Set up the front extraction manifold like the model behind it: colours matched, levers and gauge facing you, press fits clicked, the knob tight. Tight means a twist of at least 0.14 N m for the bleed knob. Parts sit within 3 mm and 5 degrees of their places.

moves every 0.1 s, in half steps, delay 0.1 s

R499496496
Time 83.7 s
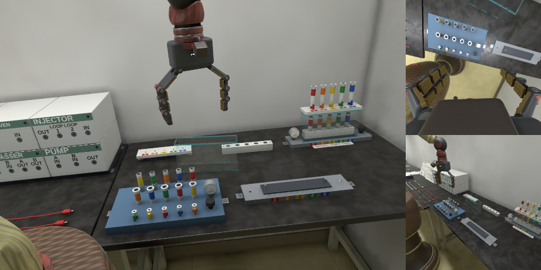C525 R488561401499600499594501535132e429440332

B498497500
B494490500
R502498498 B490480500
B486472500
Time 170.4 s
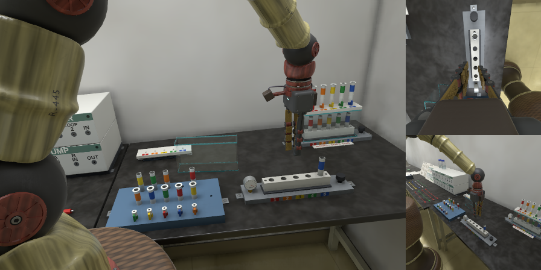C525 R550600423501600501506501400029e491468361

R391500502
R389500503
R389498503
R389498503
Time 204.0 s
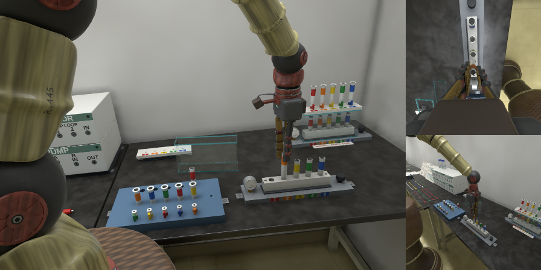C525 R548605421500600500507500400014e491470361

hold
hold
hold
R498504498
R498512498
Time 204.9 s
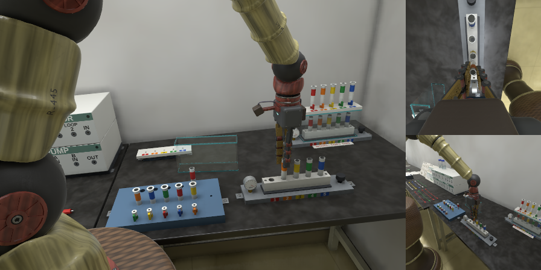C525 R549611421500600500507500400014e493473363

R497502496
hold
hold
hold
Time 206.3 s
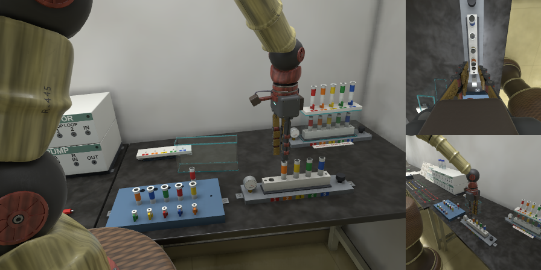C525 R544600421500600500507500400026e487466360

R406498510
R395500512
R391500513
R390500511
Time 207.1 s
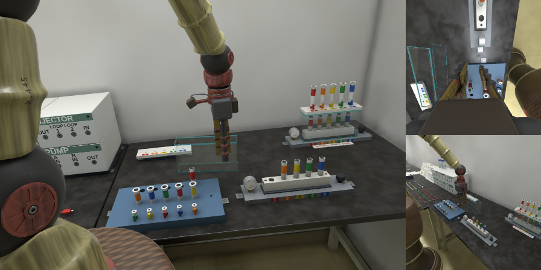C525 R498602426501600500506500400030e465458360

R404500510
R418504508
R440512506501500504500
R462520502
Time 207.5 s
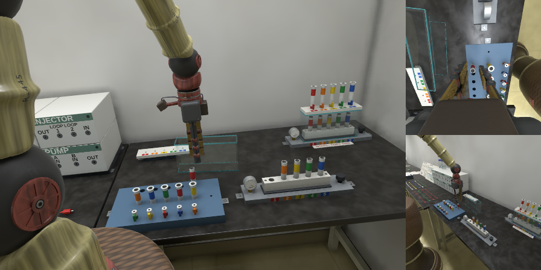C525 R481604429501600500506500400030e457457361

R482520501
R494516499
R498508498
hold
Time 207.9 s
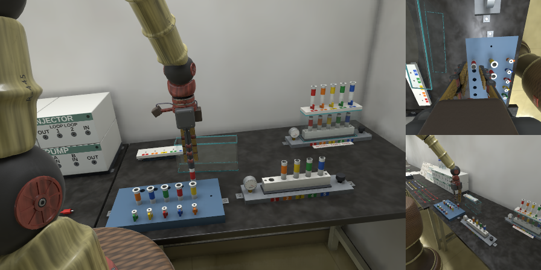C525 R478608429500600500506500400030e457459364

hold
R499496496
hold
hold
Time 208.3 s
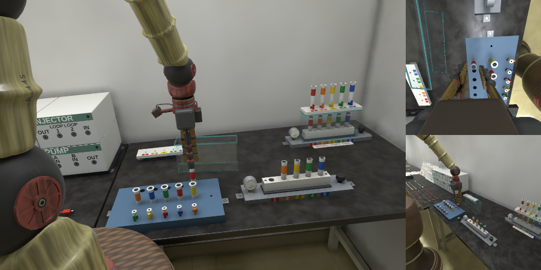C525 R478608429500600500506500400030e457459363

hold
R499506496
R499518494502500498500
R499528496
R500530498
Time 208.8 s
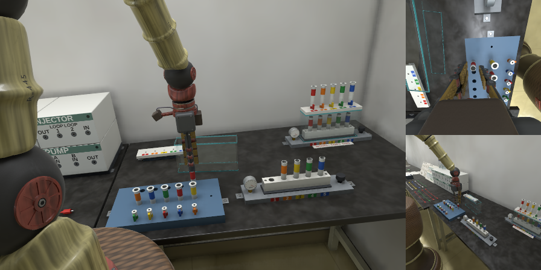C525 R478612429500600500506500400030e457461365

R500524498
R499514496
R500504498
hold
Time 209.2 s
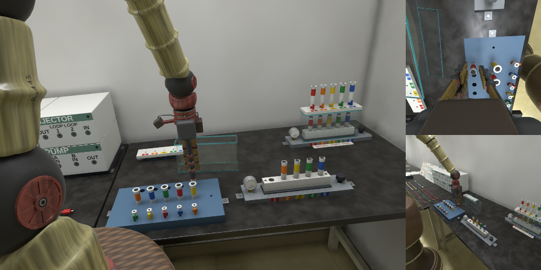C525 R479616429500600501506500400030e458463368

hold
R497496496500498500477
hold
hold
hold
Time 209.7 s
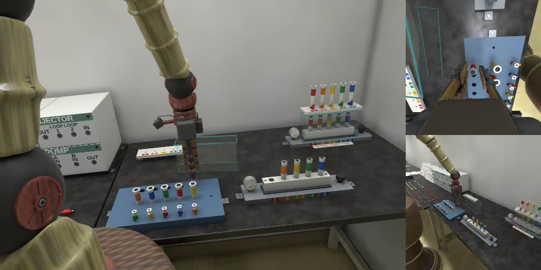C525 R478616429500600500507500400029e458463368

hold
hold
hold
hold
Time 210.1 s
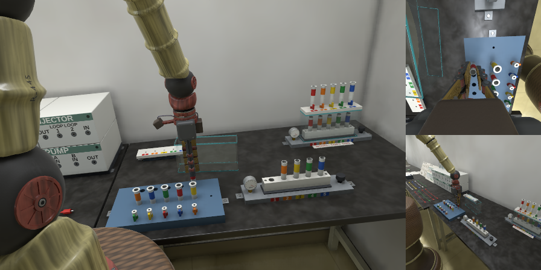C525 R478616429500600500507500400014e458463368

hold
hold
R500482498
R500464498
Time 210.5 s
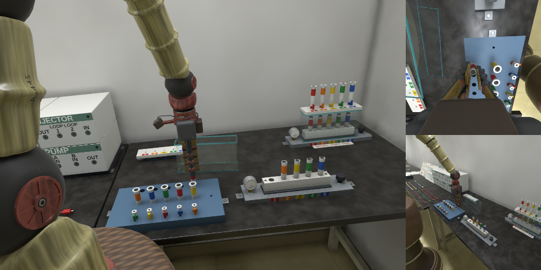C525 R479615429500600500507500400014e458463367

R504438497
R509420494
R529418493
R551434489
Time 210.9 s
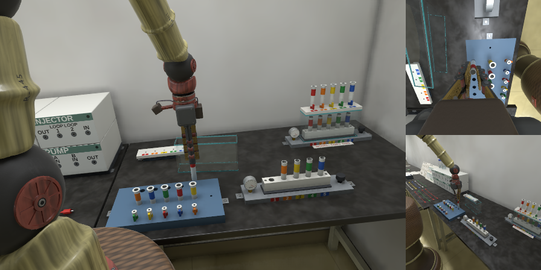C525 R482601428501600501507501400014e457455359

R575458487
R593478484
R601488483500500500500
R600490481
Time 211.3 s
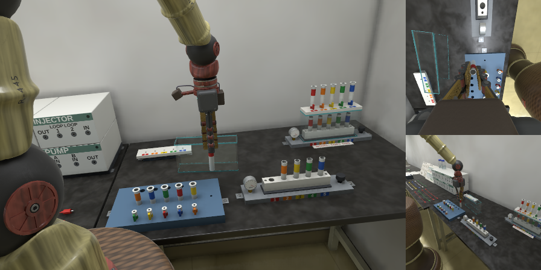C525 R500595426499600501507501400014e464455356

R598490479
R598490481
R598490481
R596492482
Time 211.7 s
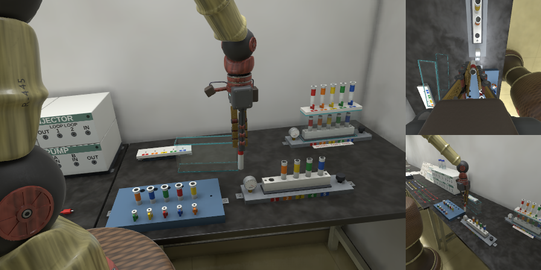C525 R522593422499600501507501400014e474457356

R586498483
R573506486
R547522490
R525534494
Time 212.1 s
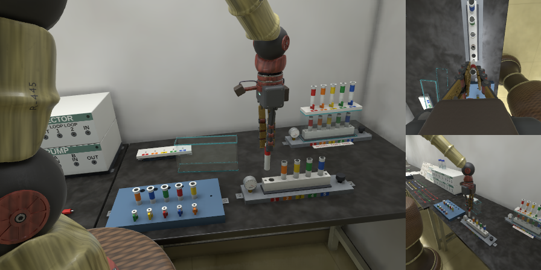C525 R538596420499600501506501400014e483462357

R510530496
R502518498
R500506498
hold
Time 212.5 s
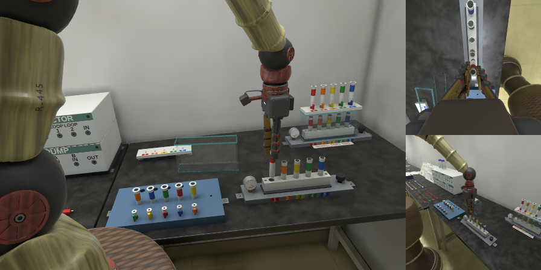C525 R540601420500600501507501400014e485465358

hold
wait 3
R496500499
R494504499498500498500
R496504499
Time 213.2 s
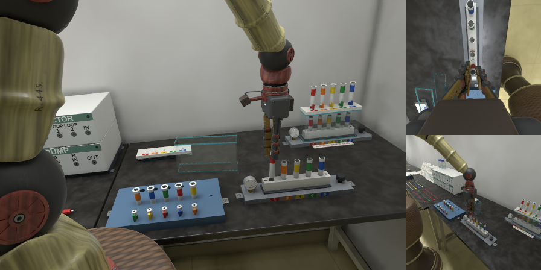C525 R539602420500600501507501400014e485465359

R498502500
R498502498
R497506496
R499508496
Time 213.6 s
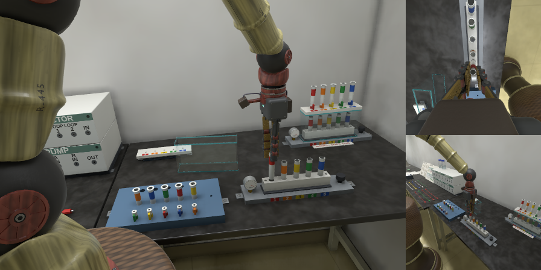C525 R539603420500600500507500400014e485466360

R500506498
R500502498
hold
hold
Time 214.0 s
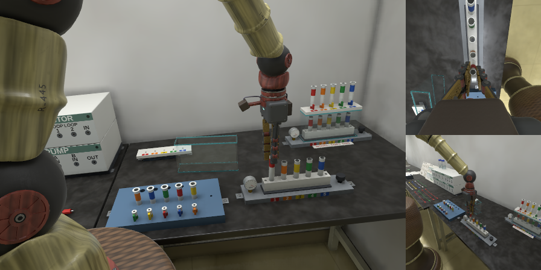C525 R539605420500600500507500400014e486467360

hold
hold
R498504498
R498514498
R500522498
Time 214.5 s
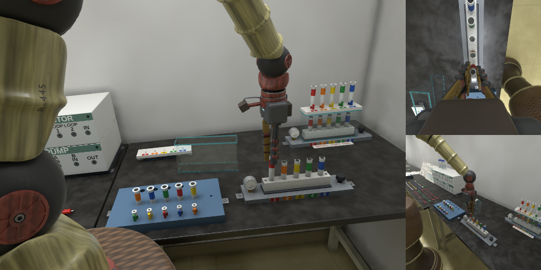C525 R539607420500600500507500400014e486467361

R500522498
R499516496
R497510496502500500512
hold
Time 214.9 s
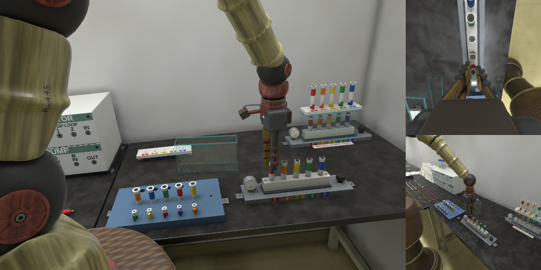C525 R539611420500600500507500400014e488470362

hold
hold
hold
hold
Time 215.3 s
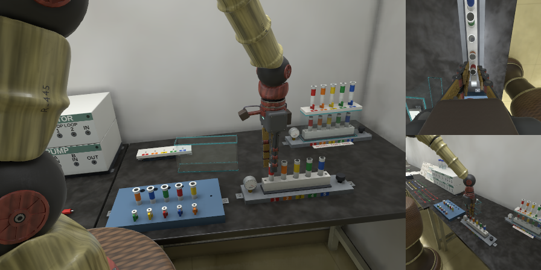C525 R539611420500600500507500400026e488470362

hold
hold
R500482498
R500464498
R494446501
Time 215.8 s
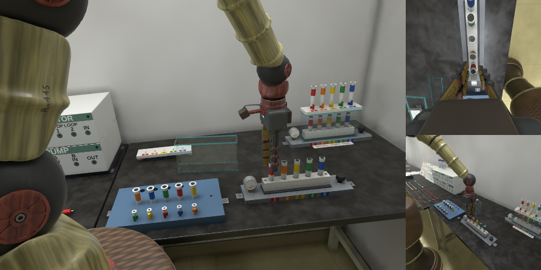C525 R539608420500600501507501400026e487468361

R485442507
R468454528498504500500
R449476545498506500540
R435488562500506500540
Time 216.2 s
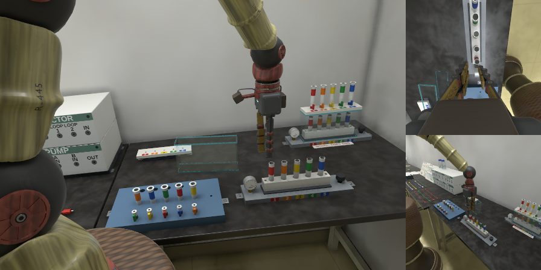C525 R533599426501600500504500400026e481464361

R426490567500506500540
R423490570500506502540
R423490570500506502540
R422492568500508502540
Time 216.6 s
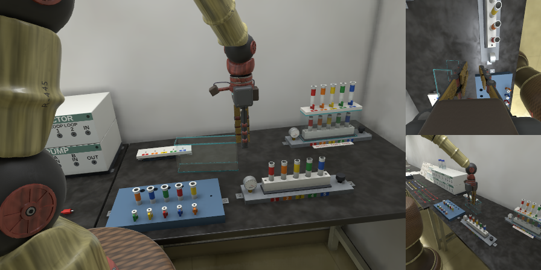C525 R516598441501600499500499400038e474465369

R423490570500508502536
R423492570500506502500
R427492569502506502500
R435492558502506502500
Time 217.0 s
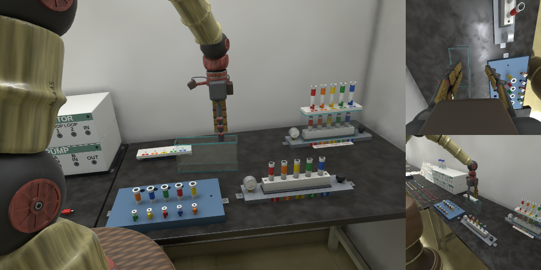C525 R500597457500600498494498400072e467468377

R445492548
R461504533502504500500
R475516519
R487520508
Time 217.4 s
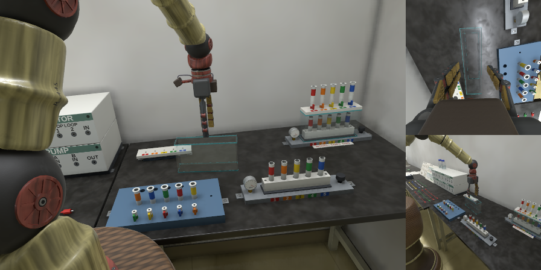C525 R491599465500600499491499400073e463471382

R496516501
R500506498
R499498496
hold
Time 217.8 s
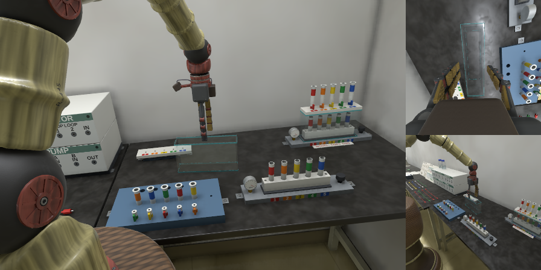C525 R491601466500600499491499400073e463473383

hold
hold
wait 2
R497510494
R497524492500498502500
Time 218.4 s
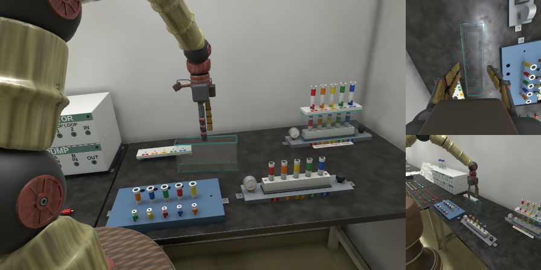C525 R491601466500600499491499400073e463473383

R497536494
R500538498
R499532496
R499518496
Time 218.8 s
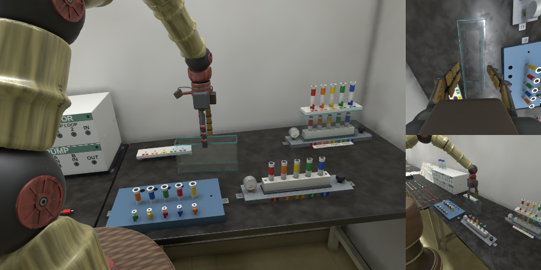C525 R490610465499600499492499400073e464477386

hold
R497498496
hold
R500498498500500500472
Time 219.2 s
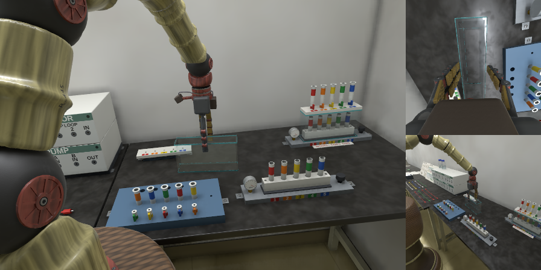C525 R490612465499600499492499400073e464478386

R500498498
hold
hold
hold
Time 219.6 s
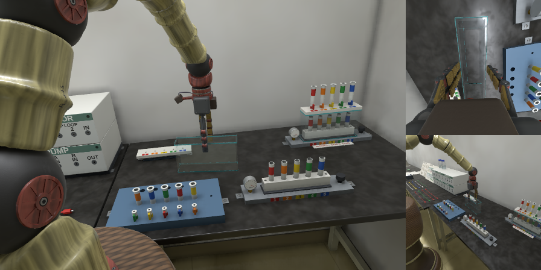C525 R490612465499600499492499400065e464478386

hold
hold
hold
hold
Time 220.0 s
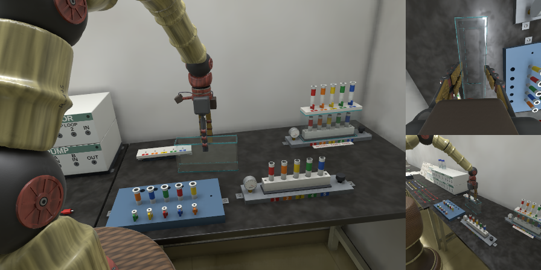C525 R490612465499600499492499400057e464478386

hold
R499480496
R503460493
R514432487
R530414475
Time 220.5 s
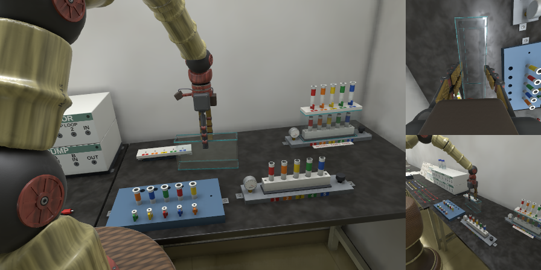C525 R492605464499600499492499400057e464474383

R552418461500498500500
R571434451500494500500
R582450443500494498500
R584456443500496498500
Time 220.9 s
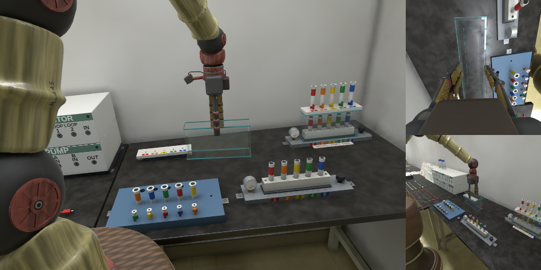C525 R506591454499600500495500400057e469466373

R583460441500496498500
R583458441500494498500
R583458439500494500500
R583458439498496500500
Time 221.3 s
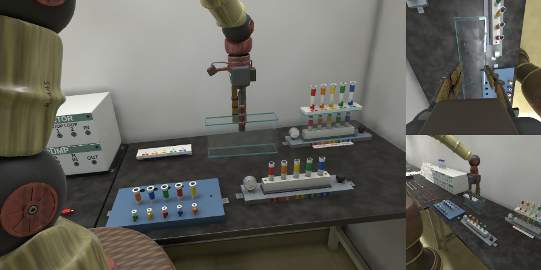C525 R524584442499600500499500400057e475462365

R583458441498496498500
R583460441500494498500
R583464441500494498500
R581470441500494498500
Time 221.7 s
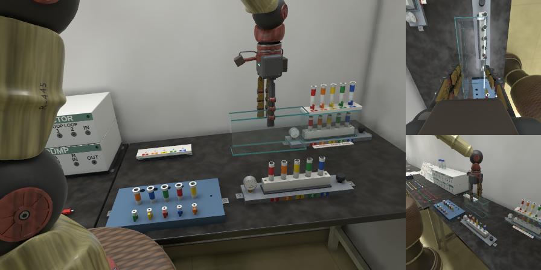C525 R543576430499600500504500400057e482460358

R570494449
R558520460500498498500
R538552473
R522570484
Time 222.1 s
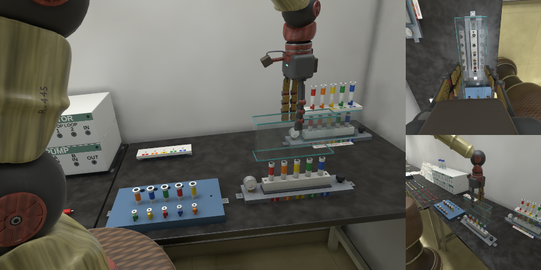C525 R556581422500600500506500400057e489463356

R507572491
R499558496
R497536496
R497520496
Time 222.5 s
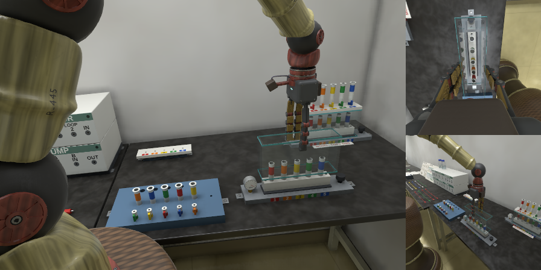C525 R557595421500600499506499400057e493469359

hold
R497498496
hold
hold
hold
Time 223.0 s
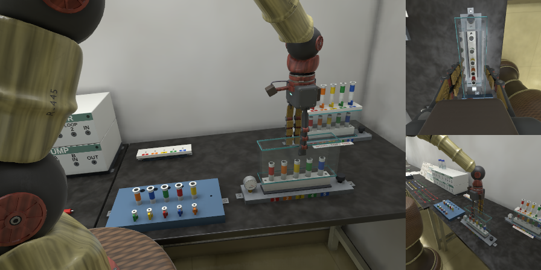C525 R557597421500600499506499400057e493469359

R500494498
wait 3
R498496498
R500498498500498502500
R500500500
R502500500
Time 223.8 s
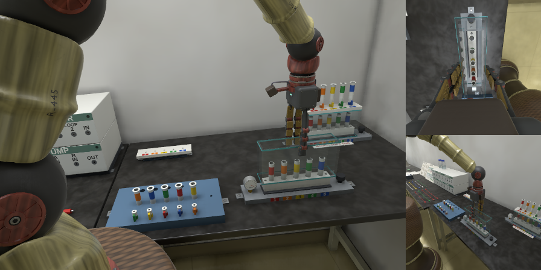C525 R557597421499600499506499400057e494470360

R500500500
R498498498
R497500496
R499502496
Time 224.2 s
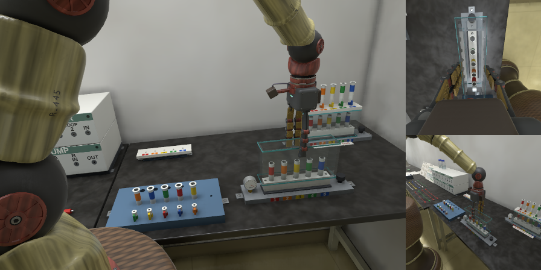C525 R557599421499600499506499400057e495471360

R500504498
R500506498
R498506498
R497504496
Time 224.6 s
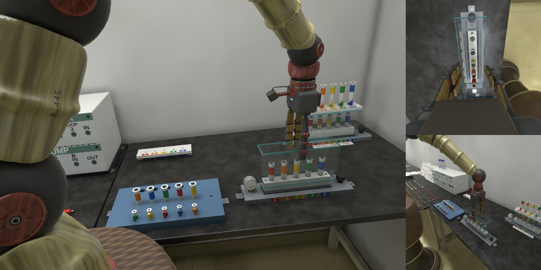C525 R558601421499600499506499400057e495472361

R497504496
R499506496
R500506498
R500504498
